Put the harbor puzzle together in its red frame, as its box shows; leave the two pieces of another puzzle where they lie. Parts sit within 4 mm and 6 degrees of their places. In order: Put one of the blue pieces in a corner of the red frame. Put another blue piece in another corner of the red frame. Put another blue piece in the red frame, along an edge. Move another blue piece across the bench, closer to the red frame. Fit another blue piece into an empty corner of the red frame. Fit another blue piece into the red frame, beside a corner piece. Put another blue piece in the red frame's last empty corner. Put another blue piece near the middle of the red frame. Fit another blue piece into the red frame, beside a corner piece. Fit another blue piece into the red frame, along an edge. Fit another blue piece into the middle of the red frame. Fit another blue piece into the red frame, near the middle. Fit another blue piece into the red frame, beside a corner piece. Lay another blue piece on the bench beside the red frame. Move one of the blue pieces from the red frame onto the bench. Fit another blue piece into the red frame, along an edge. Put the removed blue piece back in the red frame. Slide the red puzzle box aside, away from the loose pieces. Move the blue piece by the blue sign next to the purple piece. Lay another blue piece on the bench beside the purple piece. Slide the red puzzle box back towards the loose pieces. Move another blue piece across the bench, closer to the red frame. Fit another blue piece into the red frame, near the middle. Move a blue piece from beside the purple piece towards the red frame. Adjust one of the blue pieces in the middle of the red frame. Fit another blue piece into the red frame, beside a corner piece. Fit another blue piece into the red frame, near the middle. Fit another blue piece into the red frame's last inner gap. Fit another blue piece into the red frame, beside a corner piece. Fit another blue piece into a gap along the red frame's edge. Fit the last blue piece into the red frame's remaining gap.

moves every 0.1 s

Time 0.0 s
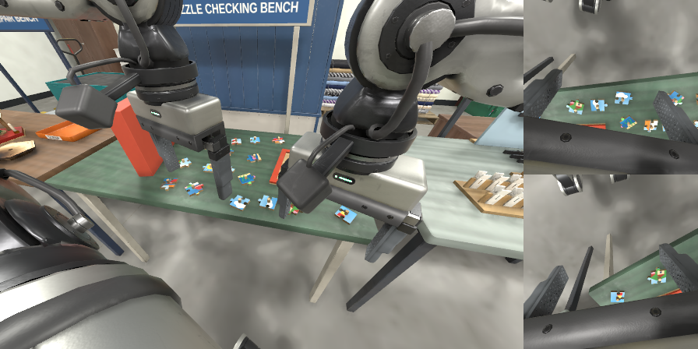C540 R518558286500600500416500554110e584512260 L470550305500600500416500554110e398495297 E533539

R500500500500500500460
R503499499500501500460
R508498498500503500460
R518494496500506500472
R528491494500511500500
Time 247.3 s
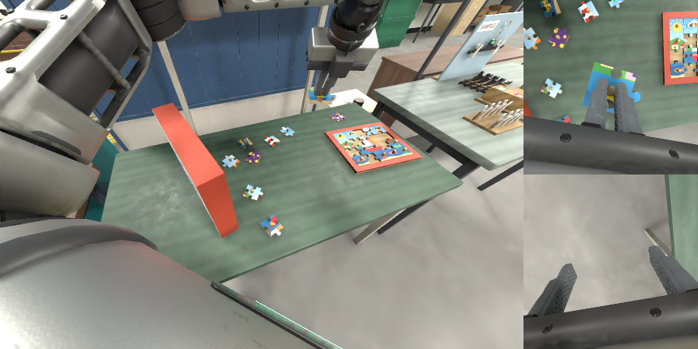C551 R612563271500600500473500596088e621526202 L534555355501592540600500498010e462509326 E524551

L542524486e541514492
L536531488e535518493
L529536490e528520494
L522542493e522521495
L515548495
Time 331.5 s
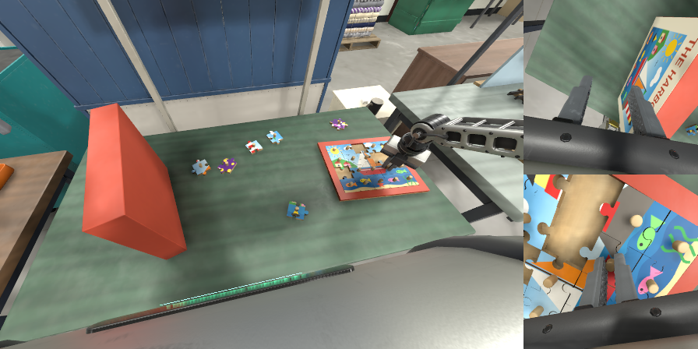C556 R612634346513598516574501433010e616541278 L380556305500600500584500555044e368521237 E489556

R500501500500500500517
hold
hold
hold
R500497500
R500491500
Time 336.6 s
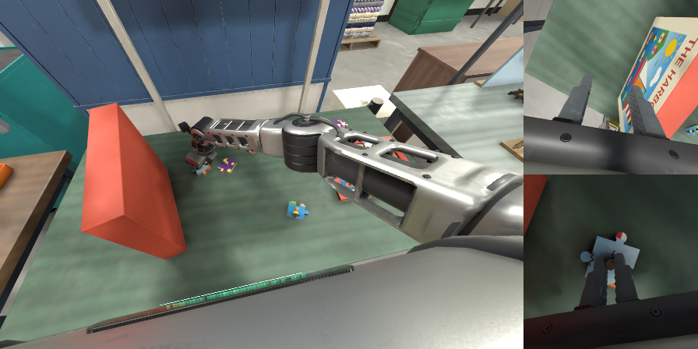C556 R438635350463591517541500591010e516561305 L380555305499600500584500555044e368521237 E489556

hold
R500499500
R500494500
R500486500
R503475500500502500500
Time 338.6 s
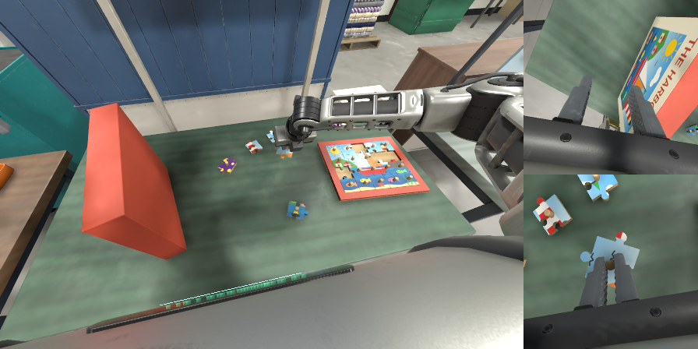C556 R521615354495591541599500512010e587546309 L380555305500600500584500555044e368521237 E489556

R565501504499527500500e532494480
R565502504499526500500e530496478
R565502503500526500500e527495478
R566503503500526499500
R565504503500525499500
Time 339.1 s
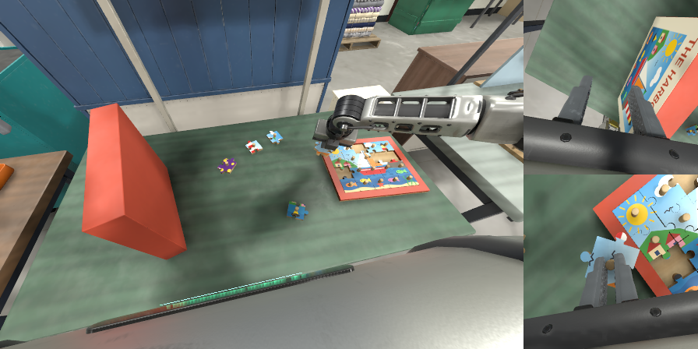C556 R556616356514591538594500465010e603543297 L380556305500600500584500555044e368521237 E489556

R565504504500524500500
R565505503500522500500
R565504503500521500500
R565505503500520500500
R564505504500518500500
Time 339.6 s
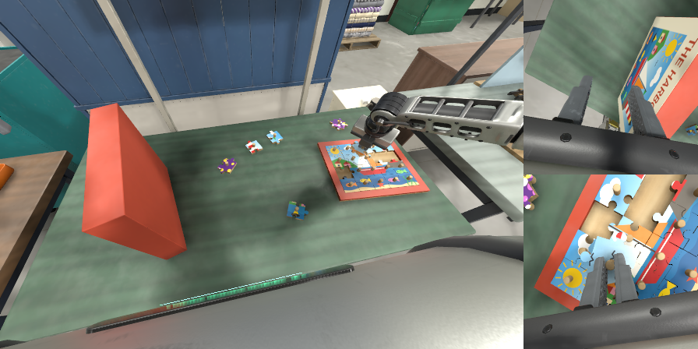C556 R590619358527591530573501431010e612542286 L380556305500600500584500555044e368521237 E489556

R558506503500515500500e507496490
R550509502500512499500e504497494
R536516502500508499500e500502499
R522522501500505500500e497506503
R510521501
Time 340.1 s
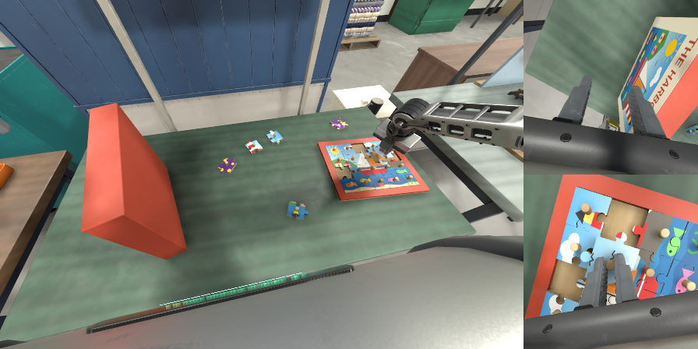C556 R611627359532591525560500420010e613542284 L380555305500600500583500555044e368521237 E489556

R503515501
R499509500
hold
hold
hold
R500500501
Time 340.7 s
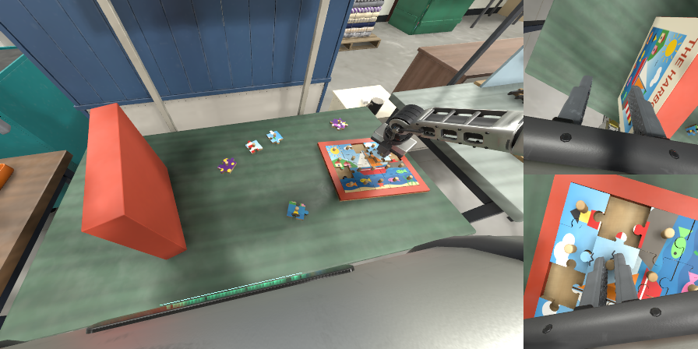C556 R611630359532591525560500420010e612544286 L380555305500600500584500555044e368521237 E489556

R500501502500501500500
R500501502
R500501501
R500501500
R500501500
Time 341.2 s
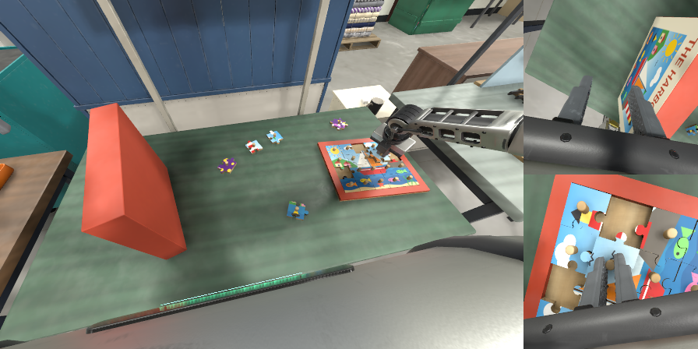C556 R611631359532591524559501419010e611544286 L380555305500600500584500555044e368521237 E489556

R500501500
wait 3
R500501500
R500502499
R500503499
hold
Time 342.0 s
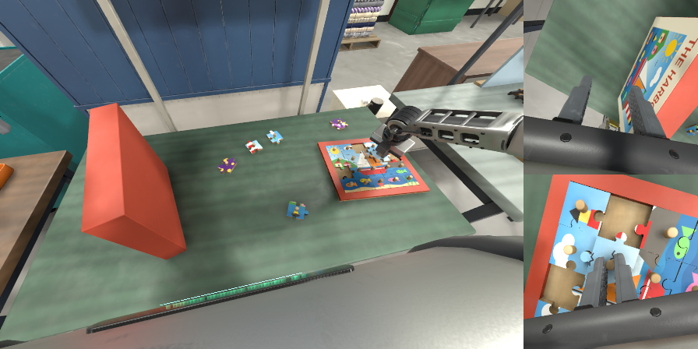C556 R611631359532591524559501419010e611544286 L380555305500600500584500555044e368521237 E489556

R500502500
hold
R500501500
hold
hold
R500501501
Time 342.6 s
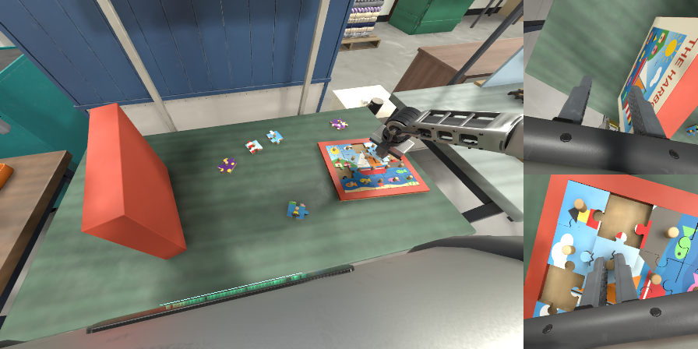C556 R611632359532591524559500419010e611545287 L380555305500600500584500555044e368521237 E489556

R500503501
R500504500
R501504500
hold
hold
hold
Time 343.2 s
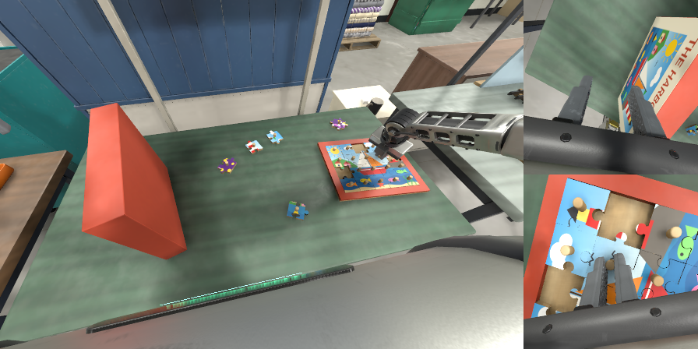C556 R611634360532591524559500419010e610545287 L380555305500600500584500555044e368521237 E489556

R500502500500499500517
hold
hold
hold
R500497500
R500491500
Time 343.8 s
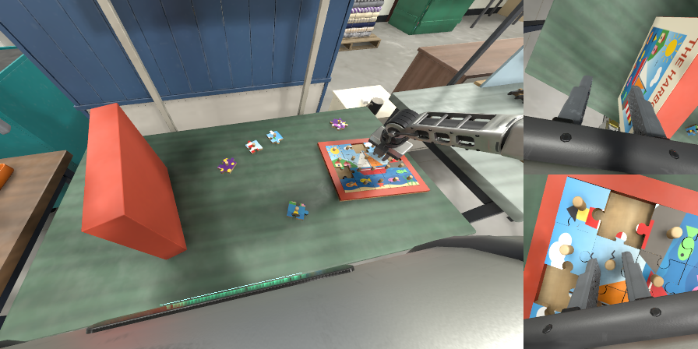C556 R611634359532591525560500420027e610545287 L380555305500600500584500555044e368521237 E489556

R498483501500500500517
R494475501500499500500
R486474501500497500500
R478478502500496500500
R467486504500494500500
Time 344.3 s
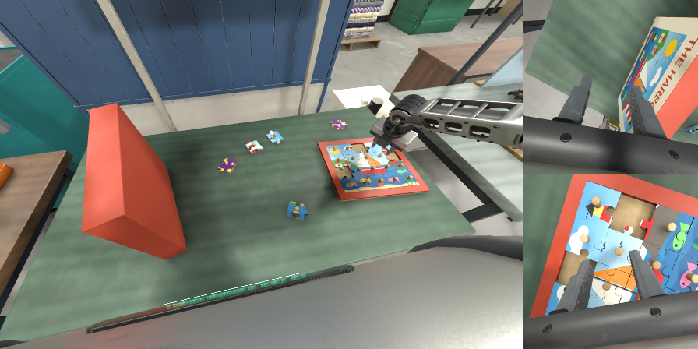C556 R607623360531591526562501422044e612542285 L380555305500600500583500555044e368521237 E489556

R455491505500491500500
R446494506500488500500e488501517
R441494506500486500500
R438495506500485500500
R437496507500484500500
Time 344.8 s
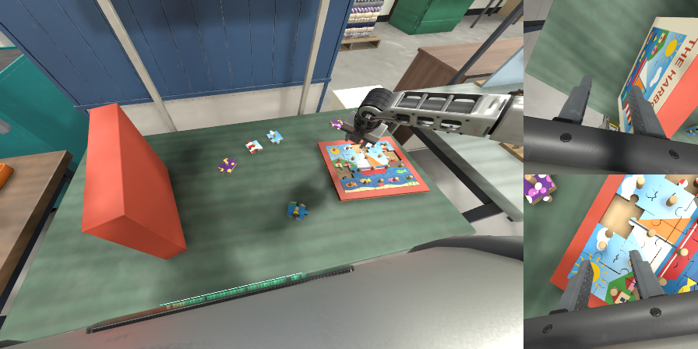C556 R577619363525591532578500438044e606543293 L380555305499600500584500555044e368521237 E489556

R437497507500483500500
R437498507500482500500e474503524
R438499506500482500500
R438500506500482500500
R438502506500482500500
